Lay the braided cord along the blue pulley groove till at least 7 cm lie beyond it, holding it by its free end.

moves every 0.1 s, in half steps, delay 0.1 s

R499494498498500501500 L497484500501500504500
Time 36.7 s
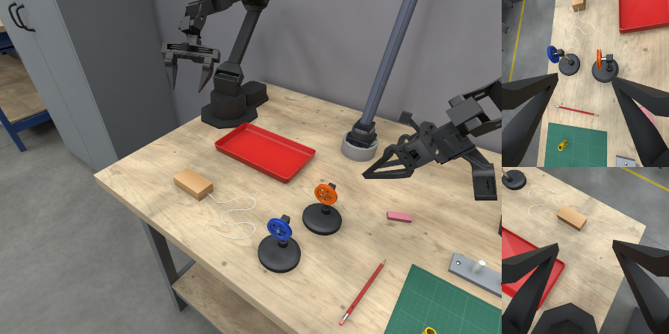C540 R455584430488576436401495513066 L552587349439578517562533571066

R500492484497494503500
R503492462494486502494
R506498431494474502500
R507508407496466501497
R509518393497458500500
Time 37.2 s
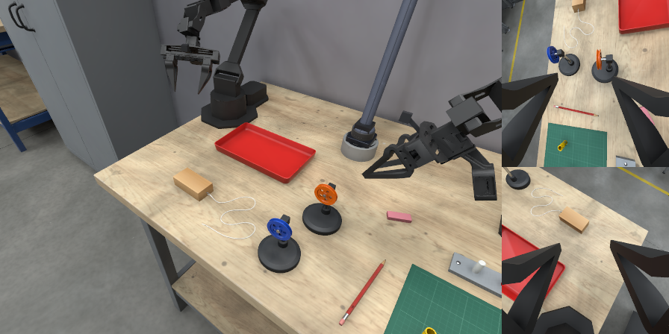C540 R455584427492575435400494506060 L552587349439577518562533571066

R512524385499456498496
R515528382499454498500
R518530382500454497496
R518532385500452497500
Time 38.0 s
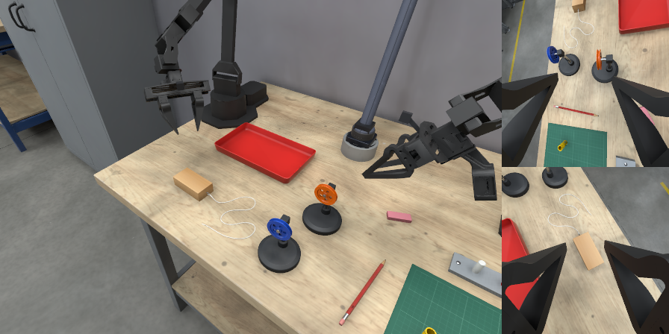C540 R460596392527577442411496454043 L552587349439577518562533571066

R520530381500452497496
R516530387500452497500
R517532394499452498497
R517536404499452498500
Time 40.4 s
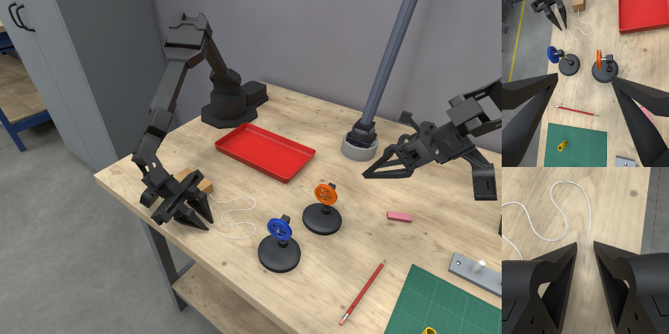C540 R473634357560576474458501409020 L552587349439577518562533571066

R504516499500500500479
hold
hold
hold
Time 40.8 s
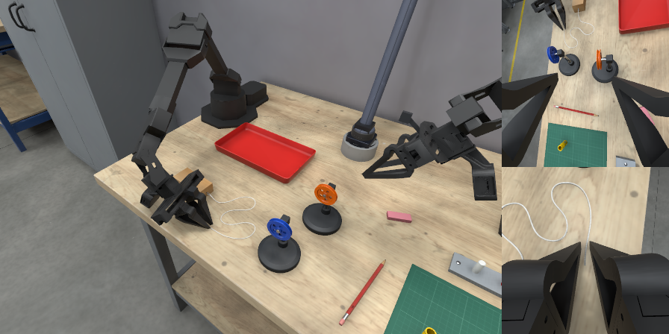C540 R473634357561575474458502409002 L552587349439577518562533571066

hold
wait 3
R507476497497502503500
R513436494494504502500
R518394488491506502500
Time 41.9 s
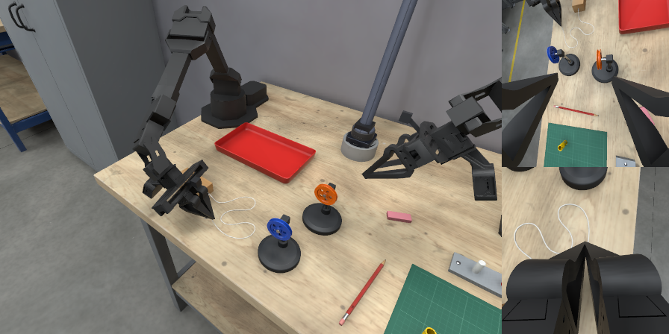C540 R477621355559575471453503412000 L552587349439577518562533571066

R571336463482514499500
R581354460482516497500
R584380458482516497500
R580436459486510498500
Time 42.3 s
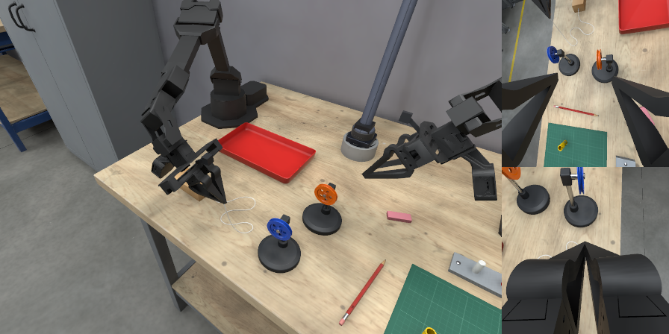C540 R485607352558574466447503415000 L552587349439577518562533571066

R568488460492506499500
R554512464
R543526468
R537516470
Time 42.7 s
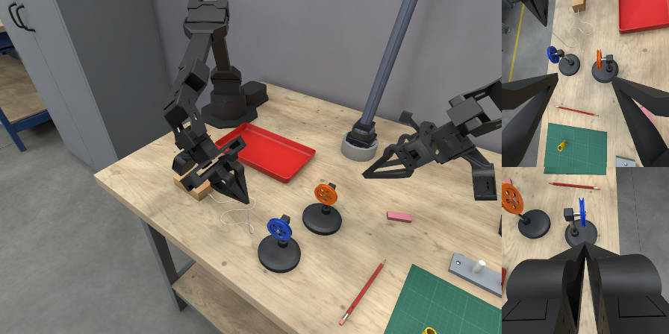C540 R496604346557572461443501418000 L552587349439577518562533571066

R534498472
R526490479
hold
hold
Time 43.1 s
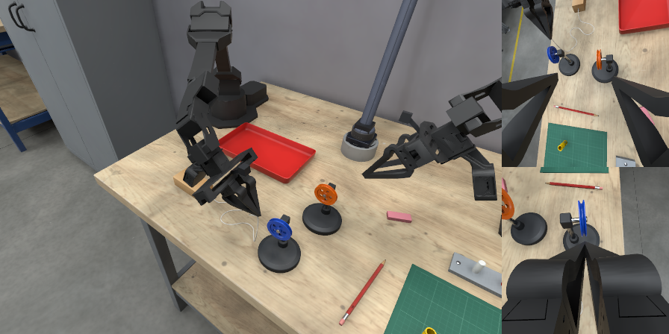C540 R501608343557572461443501418000 L552587349439577518562533571066

hold
hold
hold
hold
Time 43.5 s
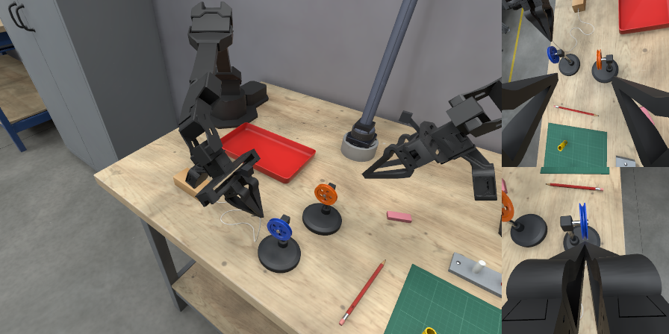C540 R502608343557572462443501418000 L552587349439577518562533571066

hold
hold
hold
hold
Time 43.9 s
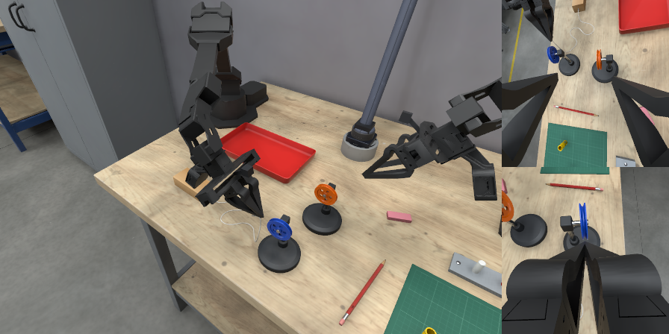C540 R502608343557572462443501418000 L552587349439577518562533571066

hold
hold
hold
hold
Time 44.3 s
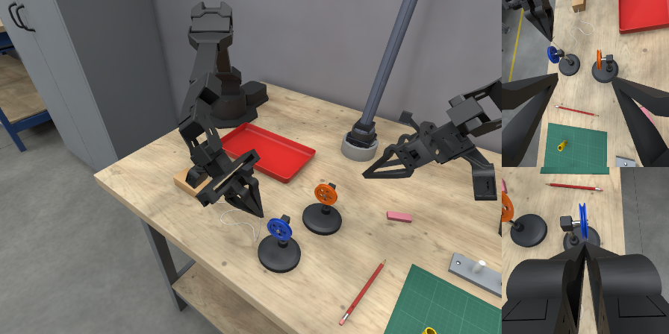C540 R502608343557572461443501418000 L552587349439577518562533571066

hold
hold
hold
hold
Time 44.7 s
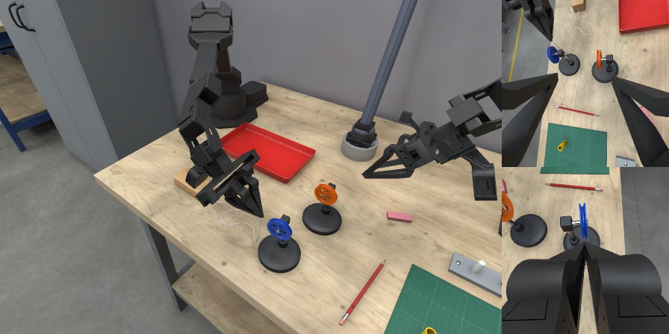C540 R502608343557572461443501418000 L552587349439577518562533571066

hold
hold
hold
hold
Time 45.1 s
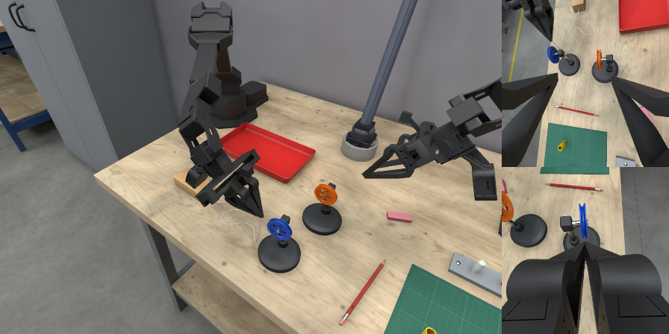C540 R502608343557572461443501418000 L552587349439577518562533571066

hold
hold
hold
hold
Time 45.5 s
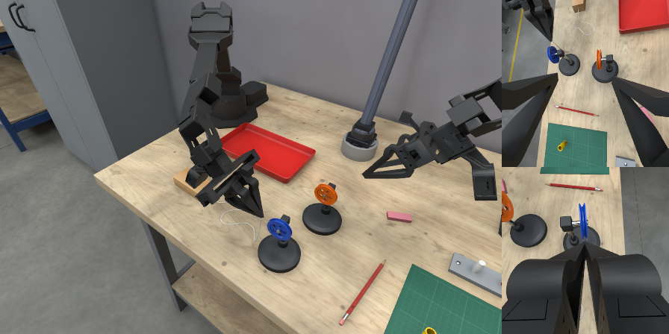C540 R502608343557572461443501418000 L552587349439577518562533571066

hold
hold
hold
hold
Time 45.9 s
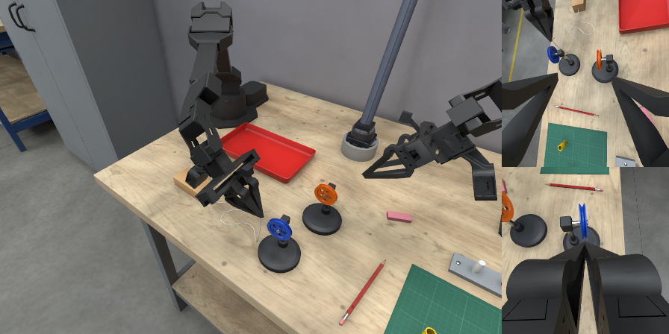C540 R502608343557572461443501418000 L552587349439577518562533571066

hold
hold
hold
hold
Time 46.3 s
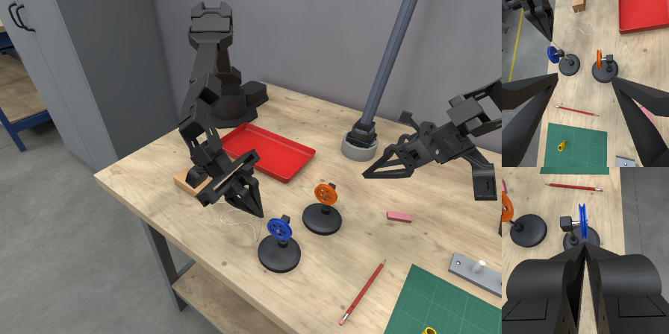C540 R502608343557572461443501418000 L552587349439577518562533571066

hold
hold
hold
hold
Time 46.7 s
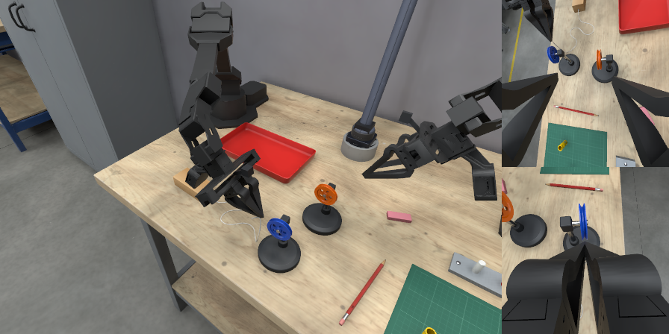C540 R502608343557572461443501418000 L552587349439577518562533571066

hold
hold
R510480490497500500500 L518460506498500507500
R517478486 L534434514498500510500
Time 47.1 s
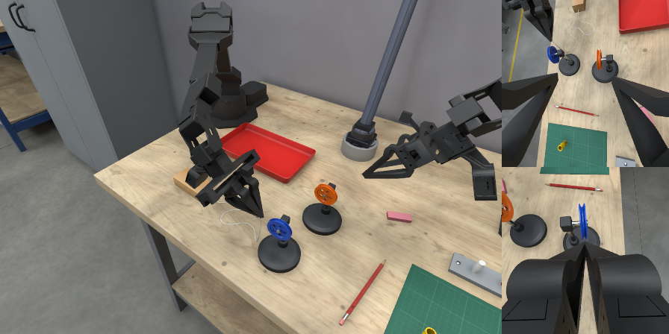C540 R502608343557572461443501418000 L552587349439577518562533571066

R524472486 L550416521
R527468486499498498500 L554412526499502511500
R529462485 L553414524
R530460483 L549414522500502510500
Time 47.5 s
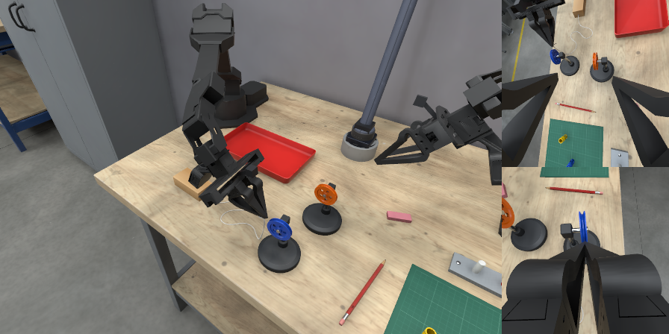C540 R505607342557573462443502418000 L557580351438576517561534571066

R534460478 L545418520
R538460474 L538420518
R548460467494508499500 L527432514
R560464459495520497500
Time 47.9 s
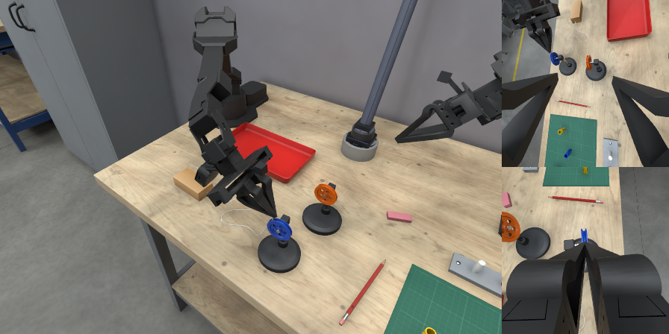C540 R509603339558573462443503418000 L563572354437576518562534571066

R570468453493530495500
R579474449494534492500
R584482448492536493500
R585490449489536493500
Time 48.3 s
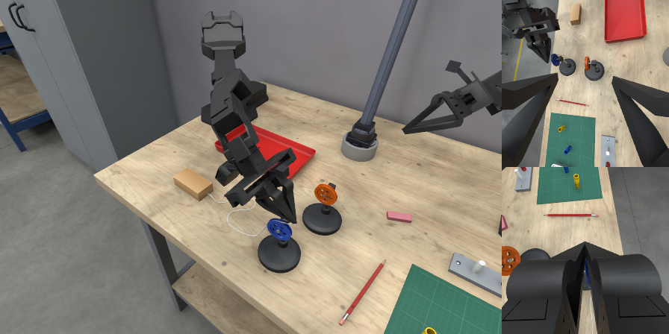C540 R518601333553572455432504427000 L565569355437576518562534571066

R583496451488536494500
R582500452488536494500
R580506453489532496500
R579510454490526498500
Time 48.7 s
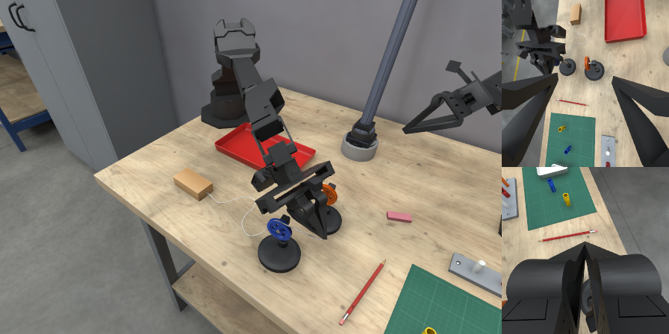C540 R530604326545569443419505442000 L565569355437576518562534571066

R571512461492520499500
R560512467494514499500
R541502477
hold
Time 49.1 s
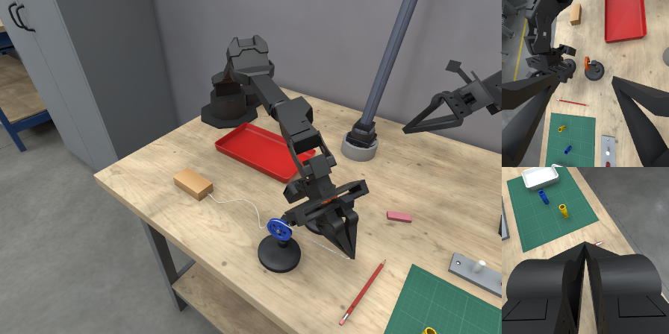C540 R542609320537568437411506454000 L565569355437576518562535571066

hold
R505476493
hold
hold
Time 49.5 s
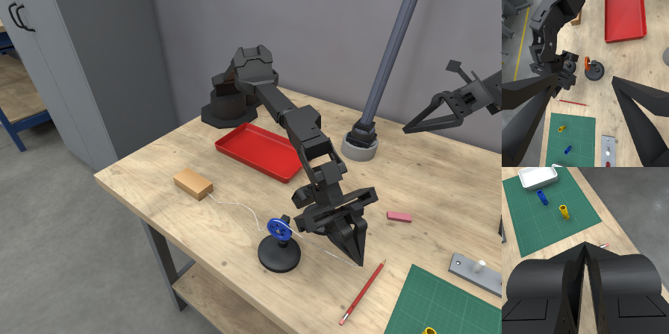C540 R543611319536568436411505455000 L565569355437576518562535571066

hold
hold
hold
hold
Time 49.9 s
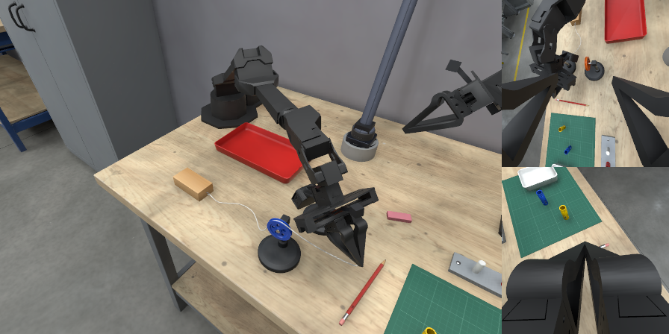C540 R543611319536568436411505455000 L565569355437576518562535571066

hold
L503470500499500508500
hold
hold
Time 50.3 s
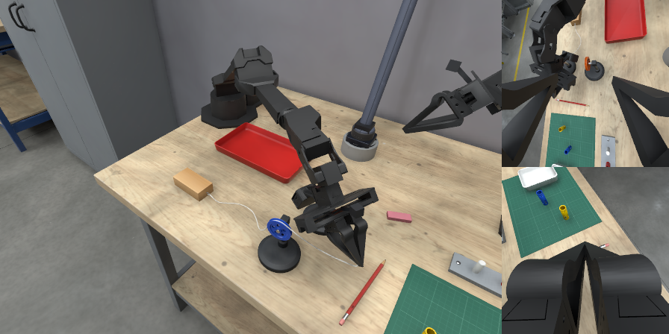C540 R543611319536568436411505455000 L565569355437576518562535571066

hold
hold
R503476497496502498530
hold
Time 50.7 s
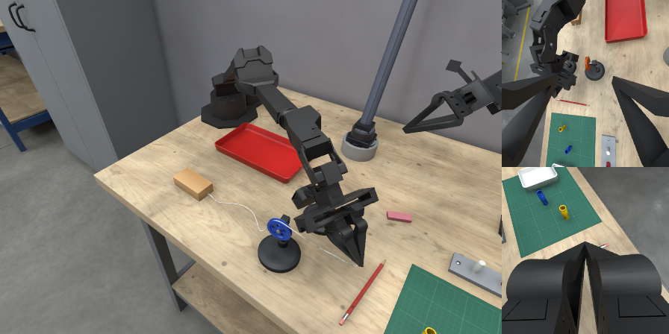C540 R543611319536568436411505455000 L565569355437576517562535571066

hold
hold
hold
hold
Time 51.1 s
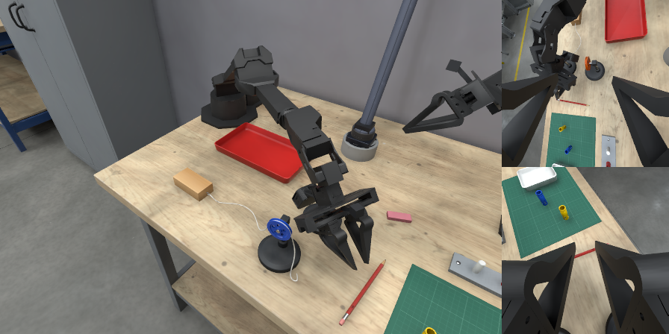C540 R543611319536568436411505455028 L565569355437576517562535571066

R500466497494500499505
R490432500493500498500
R475394504492500496511
R459358510
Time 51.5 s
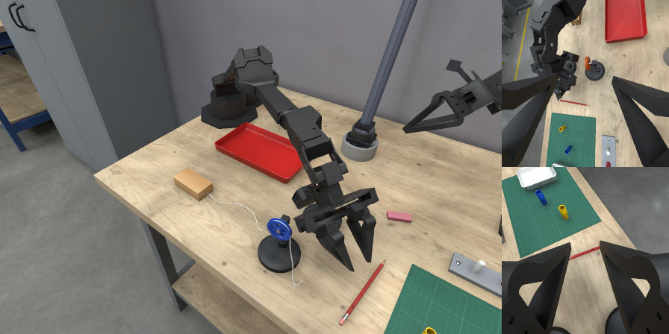C540 R543611319535569437411505455035 L565569355437576517562535571066

R442322514486500496506
R425310522485498497500
R412320528484496500504
R401340531486494501500
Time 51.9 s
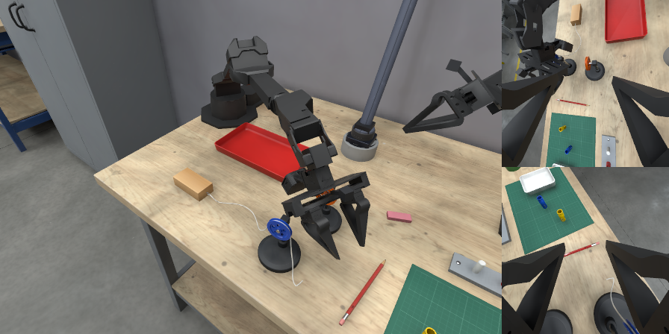C540 R536601321535569437411505455050 L565569355437576517562535571066

R400356532486494501500
R414372531486496501500
R433386528
R459402523487498500500
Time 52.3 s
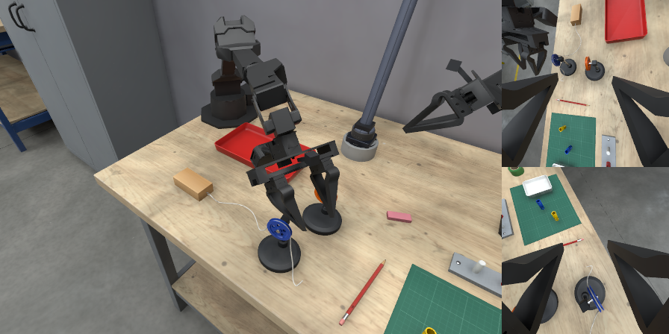C540 R522588324536569437412501452054 L565569355437576517562535571066

hold
hold
hold
hold
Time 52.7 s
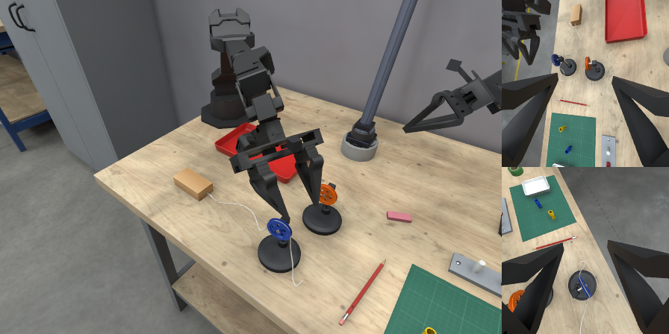C540 R517585326535569437413500451054 L565569355437576517562535570066

hold
hold
hold
hold
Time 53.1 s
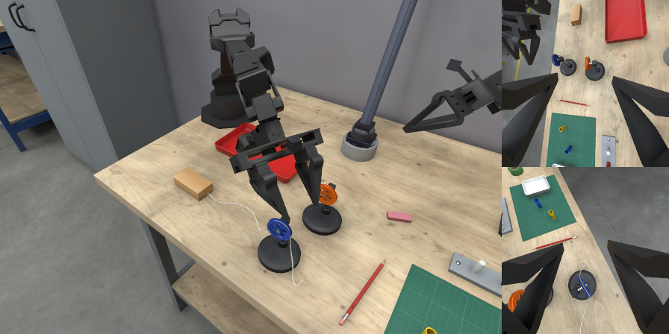C540 R517585326535569437413500451054 L565569355437576517562535570066

hold
hold
hold
hold
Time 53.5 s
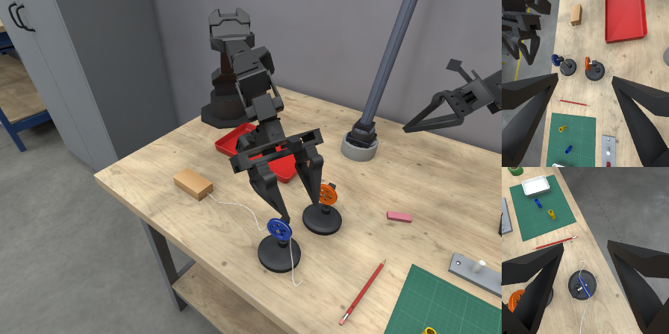C540 R517585326535569437413500451054 L565569355437576517562535570066

done
